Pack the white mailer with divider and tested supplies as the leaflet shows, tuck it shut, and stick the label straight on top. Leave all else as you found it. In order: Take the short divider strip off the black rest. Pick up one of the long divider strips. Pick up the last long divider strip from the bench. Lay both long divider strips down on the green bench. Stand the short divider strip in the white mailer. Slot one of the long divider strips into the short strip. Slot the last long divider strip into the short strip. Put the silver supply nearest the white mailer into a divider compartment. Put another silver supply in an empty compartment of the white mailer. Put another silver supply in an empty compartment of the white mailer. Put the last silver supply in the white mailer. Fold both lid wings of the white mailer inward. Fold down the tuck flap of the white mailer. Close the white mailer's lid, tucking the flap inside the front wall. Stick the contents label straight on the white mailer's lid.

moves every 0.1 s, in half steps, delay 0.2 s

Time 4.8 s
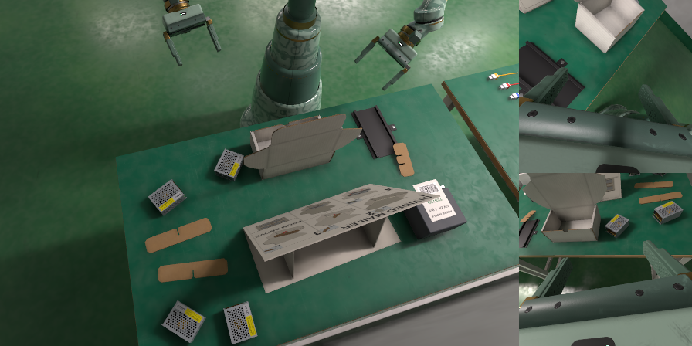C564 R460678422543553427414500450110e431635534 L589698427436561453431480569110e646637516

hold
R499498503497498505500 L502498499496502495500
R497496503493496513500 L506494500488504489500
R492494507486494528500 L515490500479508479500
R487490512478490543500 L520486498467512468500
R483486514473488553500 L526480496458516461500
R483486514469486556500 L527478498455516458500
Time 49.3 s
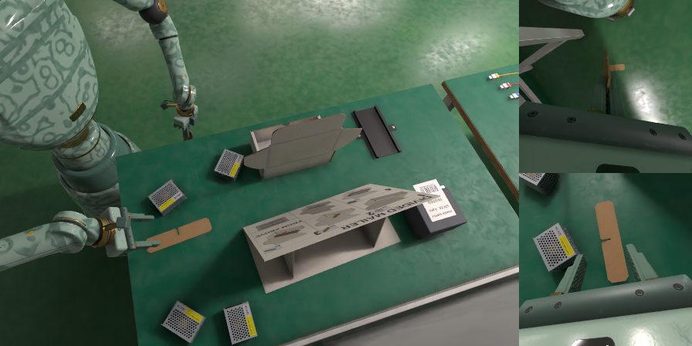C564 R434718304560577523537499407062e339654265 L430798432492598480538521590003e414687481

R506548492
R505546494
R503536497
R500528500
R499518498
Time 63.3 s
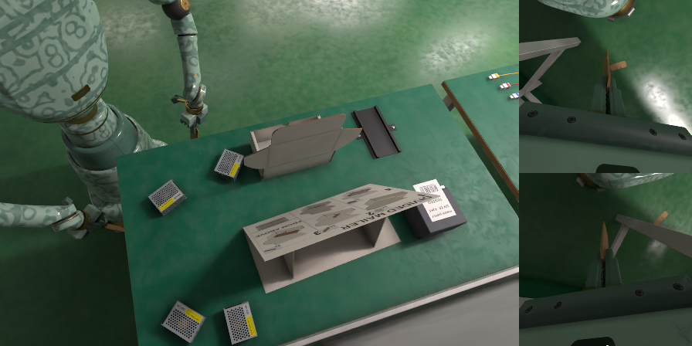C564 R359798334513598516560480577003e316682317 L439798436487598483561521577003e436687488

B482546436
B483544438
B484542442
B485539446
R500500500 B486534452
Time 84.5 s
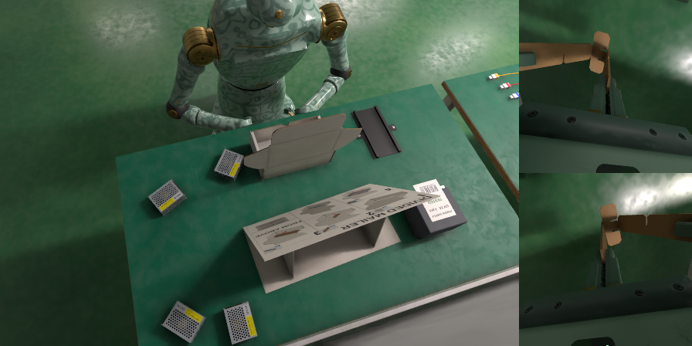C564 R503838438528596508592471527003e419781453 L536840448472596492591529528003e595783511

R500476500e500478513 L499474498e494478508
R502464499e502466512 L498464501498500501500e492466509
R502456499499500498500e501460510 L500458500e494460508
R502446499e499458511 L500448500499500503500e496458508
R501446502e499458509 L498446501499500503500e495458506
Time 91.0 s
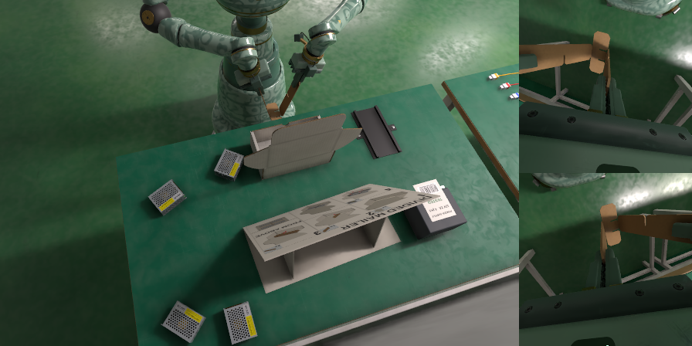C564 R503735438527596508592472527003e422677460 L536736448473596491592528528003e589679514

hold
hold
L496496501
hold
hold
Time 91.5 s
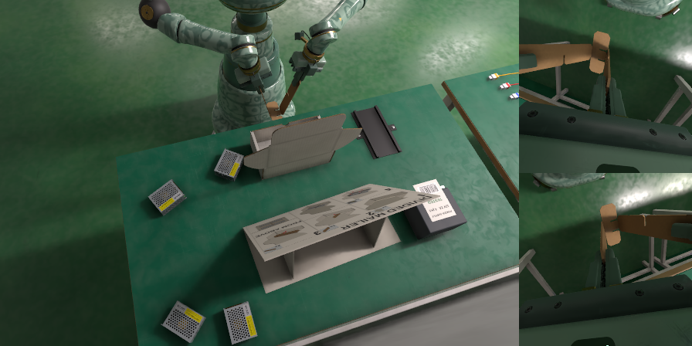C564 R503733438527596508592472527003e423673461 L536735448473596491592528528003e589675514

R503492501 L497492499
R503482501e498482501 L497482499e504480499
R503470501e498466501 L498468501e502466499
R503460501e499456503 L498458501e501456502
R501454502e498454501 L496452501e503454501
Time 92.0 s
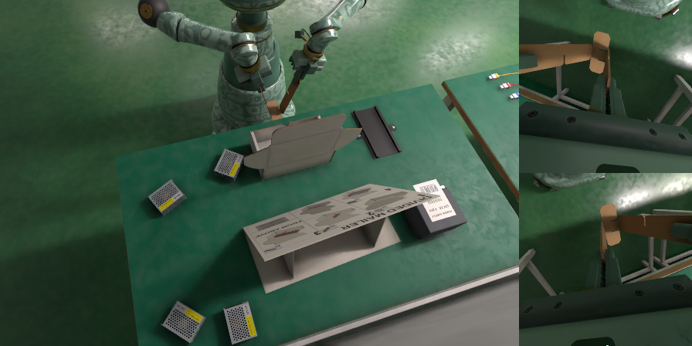C564 R503731438527596508592472527003e422672461 L536732448473596491592528528003e589674514

R503444501e496452499 L497444499e504452499
R503450501e498454501 L498450501e503454501
R503454501e498454501 L496454501e501454502
R503456501e499456503 L496456501e501456502
R503454501e499458503 L498456501e501456502
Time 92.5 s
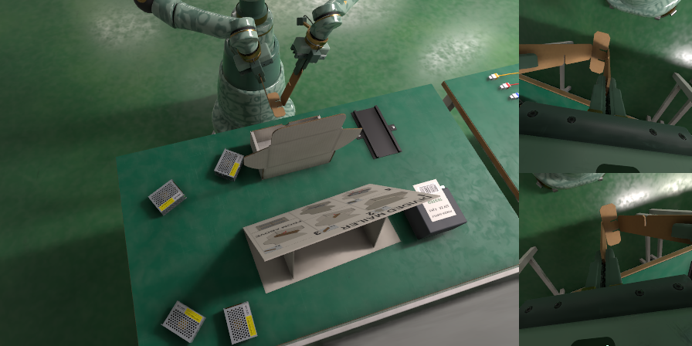C564 R503718438527596508592472527003e422659460 L536719448473596491592528528003e590661514

R503458501e499458503 L498460501e499458503
R503458501e499458503 L498460501e499458503
R503460501e499458503 L496460501e499458503
R503460501e499458503 L496458501e501456502
R503458501e499458503 L498456501e501456502
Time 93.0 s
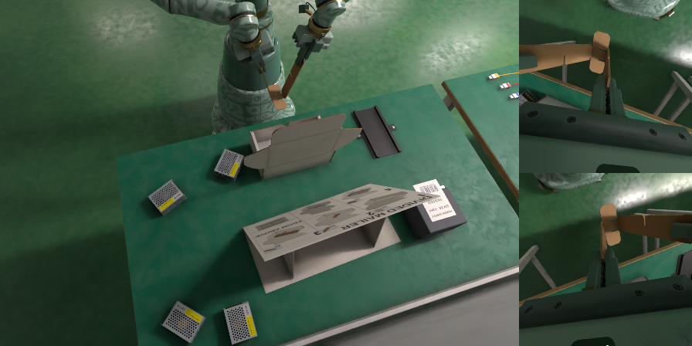C564 R503706438527596508592472527003e422647460 L536708448473596491592528528003e589649514

R503458501e499458503 L498458501e501456502
R503456501e499458503 L498456501e501456502
R503454501e499458503 L498454501e500456500
R503456503e499458503 L498456501e500456500
R503460503e498458501 L498460501e500458500
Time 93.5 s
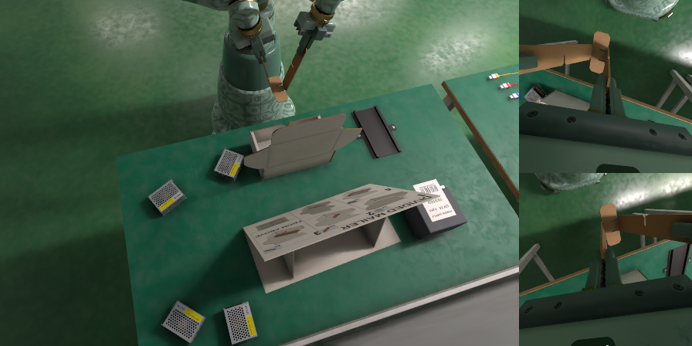C564 R503695438527596508592472527003e423635461 L536697448473596491592528528003e589637514

R503460501e498458501 L498460501e500458500
R503462501e499460503 L496462501e499458503
R503470501e501462504 L496470501e496460501
R503482503e501474504 L496480501e498474501
hold
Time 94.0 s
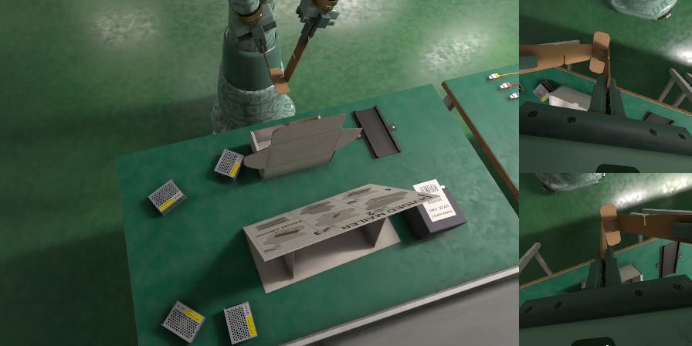C564 R503685438527596508592472527003e423623461 L536686448473596491592528528003e589625514

R503496501
hold
hold
hold
B502503500
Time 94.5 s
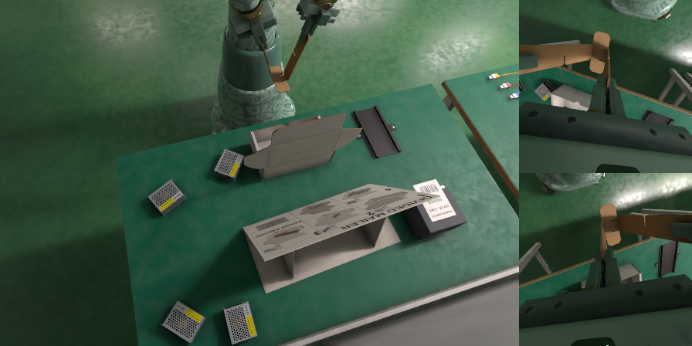C564 R503683438527596508592472527003e423620461 L536685448473596491592528528003e589622514

R503498501 B507513500
L500498500501500504500 B513527499
B519538499
B523545499
B524548500
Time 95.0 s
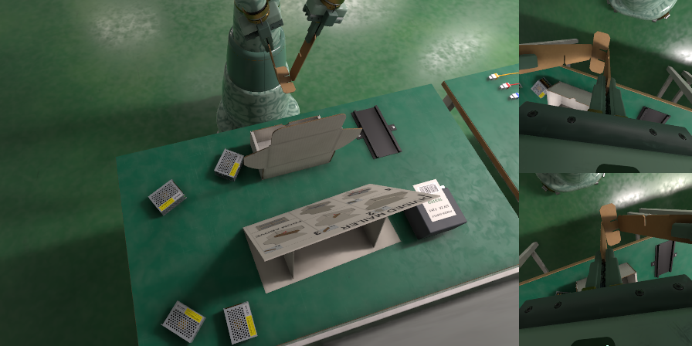C564 R511683437527596508592471527003e429620460 L543684447474596492592528528003e595622512

B523545499
R499498503501500496500 B519537499
B513526500
B506513500
B504503500
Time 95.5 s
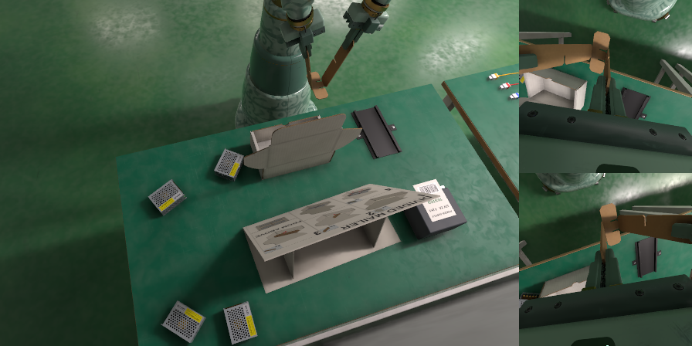C564 R539683432527596508592472527003e458620455 L572685442473596492592528528003e624622507

B506500500
B512501500
B518502500
B522503500
B525504500
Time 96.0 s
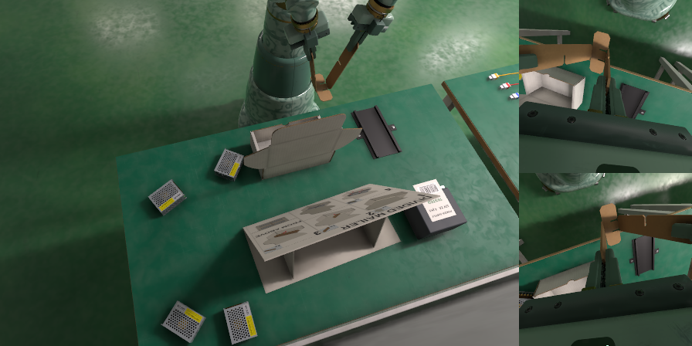C564 R540683429527596508592472527003e460620452 L572684439473596492592528527003e626622504

B527504500
B527504500
B526504500
B525503500
B522503500
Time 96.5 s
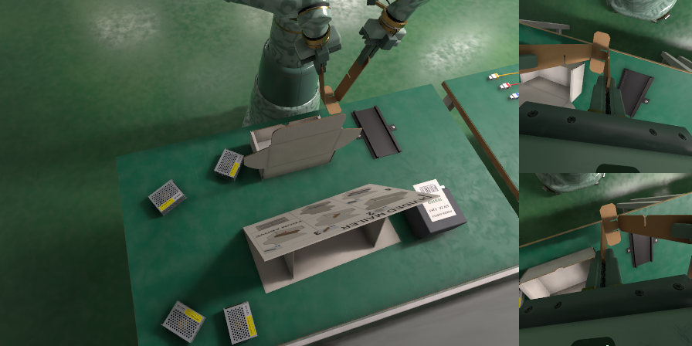C564 R546683416527596508592472527003e465620440 L579685426473596492592528528003e632622492

B517503500
B511502500
B506500500
hold
hold
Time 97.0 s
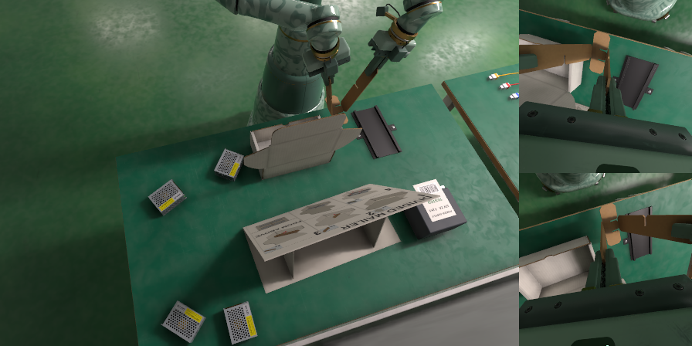C564 R550683407527596508592472527003e470620430 L583685417473596492592528528003e636622482

hold
hold
R500500500500500500500 L502500499500500500500
R501506497 L501506497
R503514495 L501512496
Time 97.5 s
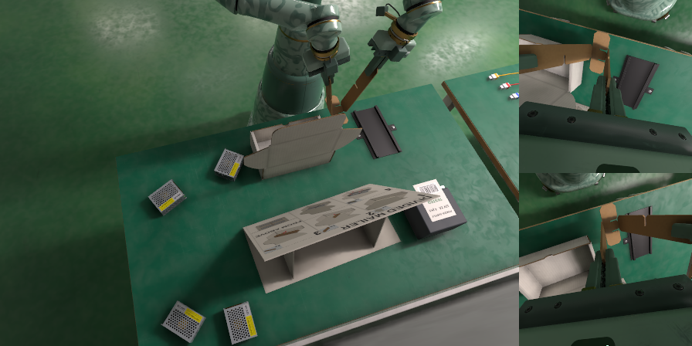C564 R550683407527596508592472527003e470620430 L583685417473596492592528528003e636622482

R504524492 L501524491
R505532488 L502534487
R506538486 L503538484
R504536486 L503536484
R503528491 L503526489
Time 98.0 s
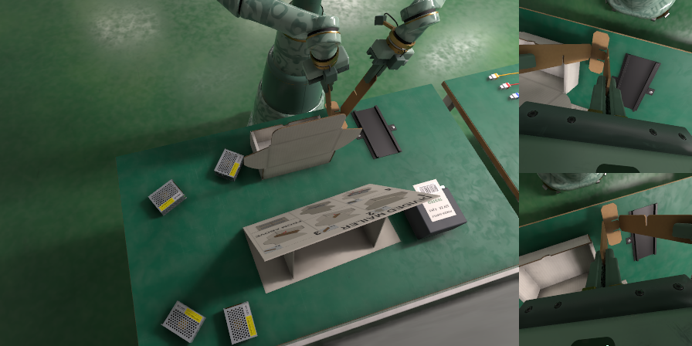C564 R551690404526596508592473527003e473621430 L584691414474596492592527528003e634622480

R503518495 L502516493
hold
hold
L498500501
hold
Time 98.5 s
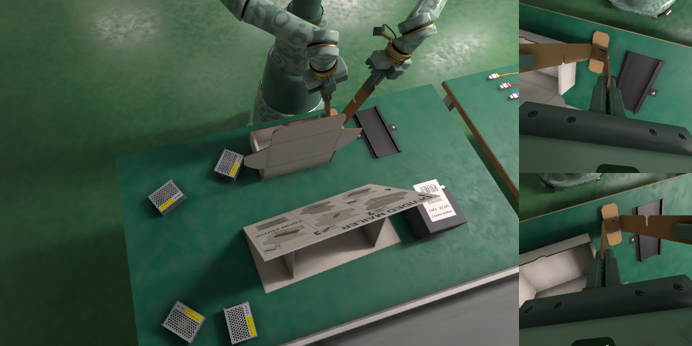C564 R551695402526596507592473527003e476622431 L585696412474596492592527528003e630623479

hold
hold
R503500501
L497500499
R503502501 L497502499
R503504501 L497504499
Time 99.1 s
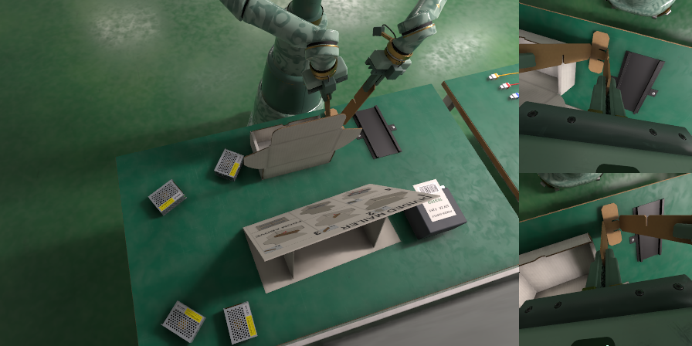C564 R551695402526596507592473527003e476622431 L585697412474596492592527528003e630623479

R503506501 L498504501
R501506502 L498504501
R501504502 L498504501
R503504501 L497504499
R503504501 L497506499
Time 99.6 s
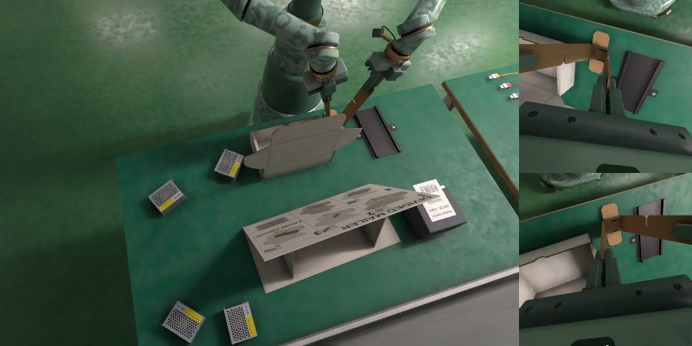C564 R551697402526596507592473527003e477622431 L585698412474596492592527528003e630623478

R503504501 L498504501
R500498500500500500500 L500500500500500500500
R501498502501500497500 L498500501
R500500500501500497500 L498498501499500503500
hold
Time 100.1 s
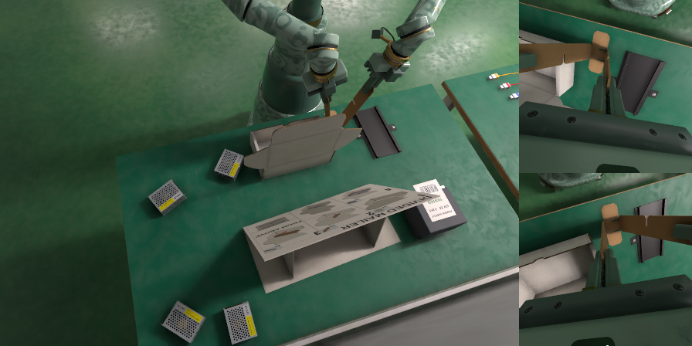C564 R552697402526596507593474527003e478622431 L585699412475596493592526528003e629623478

R501498502
hold
hold
hold
R498498501 L501500502
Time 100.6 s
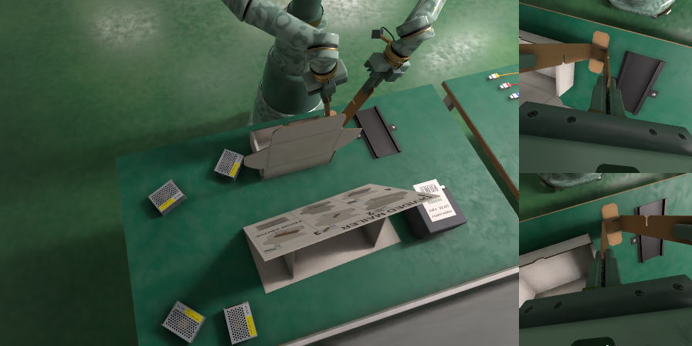C564 R551697402526596507593473527003e478622431 L585699412474596492592527528003e629623478

R494498500 L505498503
R491498499501500497500 L509498503499500503500
R491496497 L511496503
R489492497 L510494505
R491480497 L508480506
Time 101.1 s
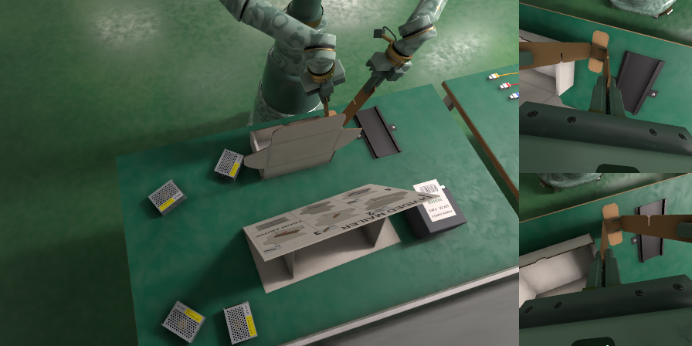C564 R550697402527596508592472527003e476622431 L586698412473596492592528527003e630623479

R492466500 L506464505
R491446505 L505446509
R488430508 L505432515
R487422512 L504424520
R486424517 L503424522
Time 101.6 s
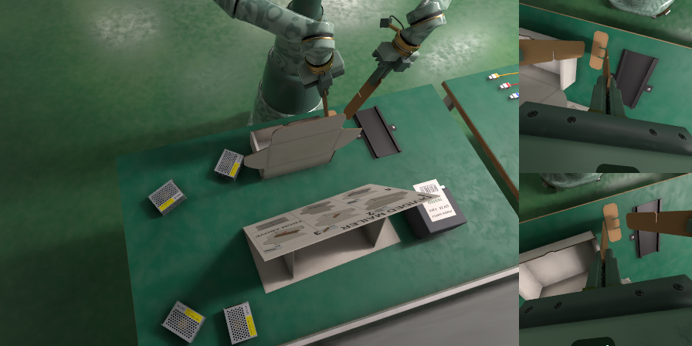C564 R548688402527596508592472527003e471620430 L588689414473596491592528528003e635622481

R490442514 L502440518
R492462509 L500462513
R495482504 L500482506
L501494502
hold
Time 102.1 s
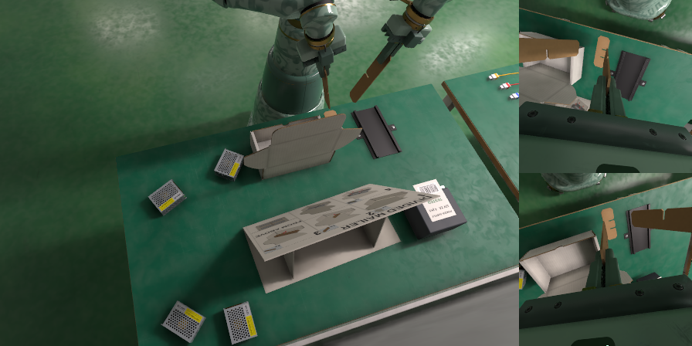C564 R545672405527596508592472527003e464616427 L588674418473596492592528527003e643618483

hold
hold
B499495500
B497487500
B495478500
R494498500499500498500 B493470500
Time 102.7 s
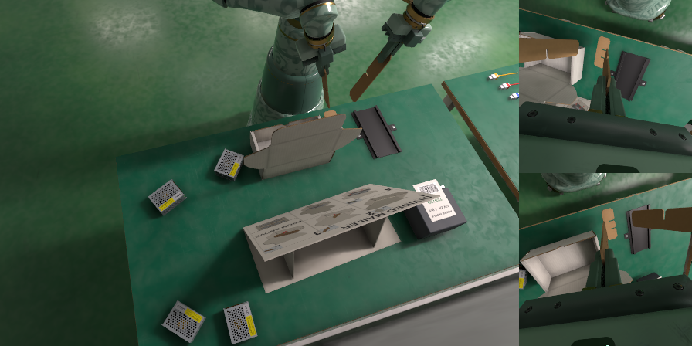C564 R544672405526596508592472527003e463615427 L588674418473596492592528528003e643617483

B492463501
B492460501
R498500501 B491459500
B491459500
B492462500
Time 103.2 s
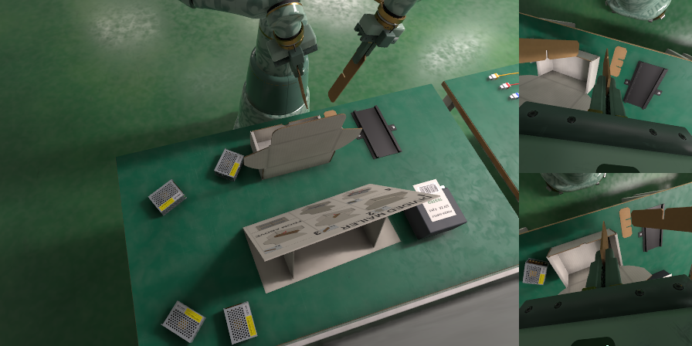C564 R525672404527596508592472527003e446615425 L568673417473596492592528528003e626617482

B493468500
B494475500
B496484501
B499493500
hold
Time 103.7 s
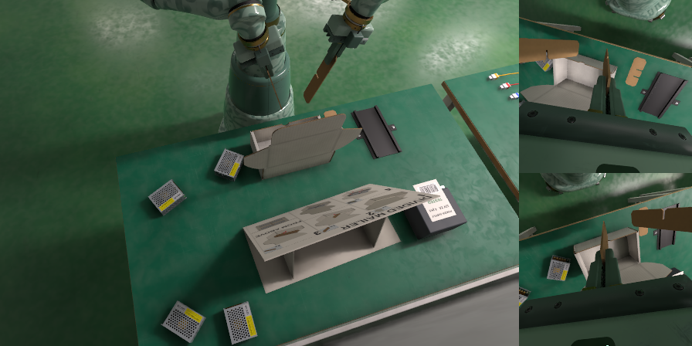C564 R506672402527596508592471527003e425615424 L549673416474596492592528528003e605617480

hold
hold
hold
R484490497498502492500 L512492505495498504500
R470480491495506485500 L530482509490494507500
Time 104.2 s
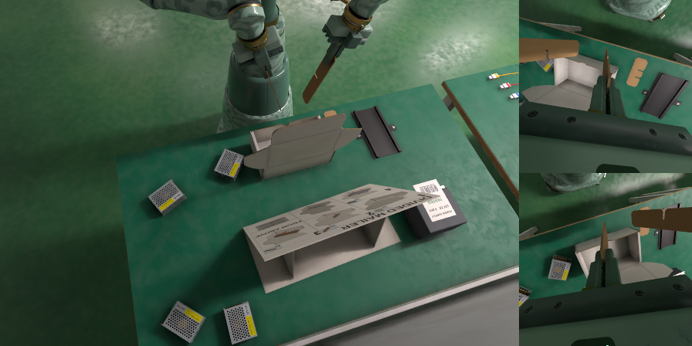C564 R506672402527596508592472527003e425615424 L550673415473596492592528528003e605617480

R444466482492512475500 L555470516485490511500
R423454474490516468500 L574462523480484515500
R407446471489520464500 L589458529476482516500
R400446469486524462500 L594458531474480517500
R397448467483528459500 L598460532474476517500
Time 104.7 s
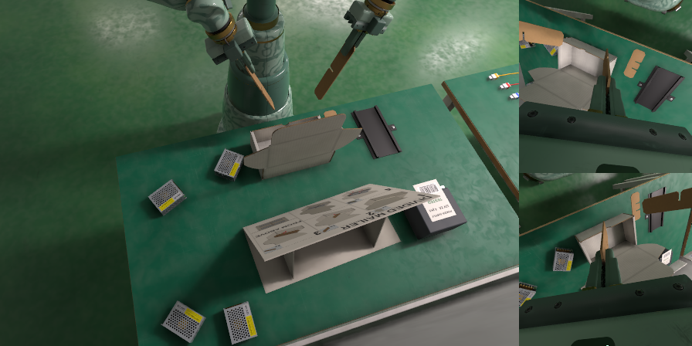C564 R493664398546589498587455520003e407611430 L563667419466591476586541532003e615614493

R402450468480530458500 L598462530473474515500
R415454470479532460500 L590464526473474515500
R434456477481530460500 L580468521473474515500
R447466477480530464500e470422505 L570472516475476514500
R462478480485526471500e486446494 L554478510476478512500
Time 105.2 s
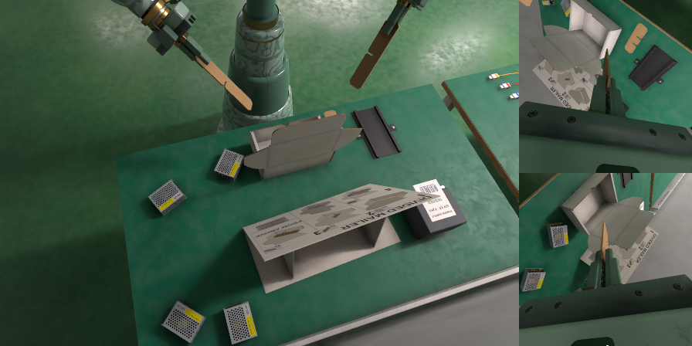C564 R468650391571564469569428510003e378588446 L589656427462576447571561537003e630595520

R476482491490520476500 L538484509480482510500
R480484496491518478500 L532484507482484510500e507466517
R478486496489518478500 L533482504480482510500e493492532
R478486496489524472500 L533478506475478514500e459546570
R477488499489532466500 L543476510467472517500
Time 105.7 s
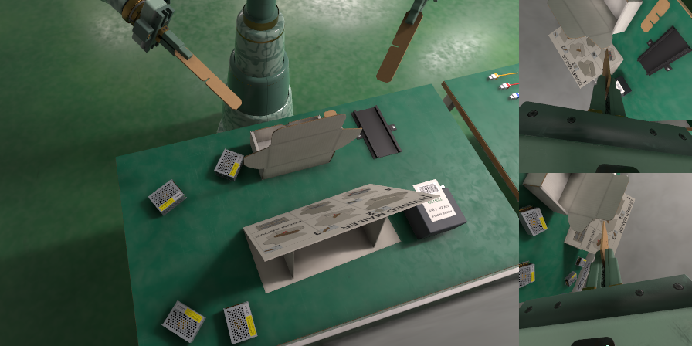C564 R460644387575540447551414506003e374576448 L602650429467560427557574535003e634580528

R471494503488540462500 L550476518464464518500
R468508510489548459500 L545478524460458521500
R465524515493552458500 L536488527459456523500
R466542519496554461500 L525502528460454525500
R469550522499552469500 L518516530462452527500
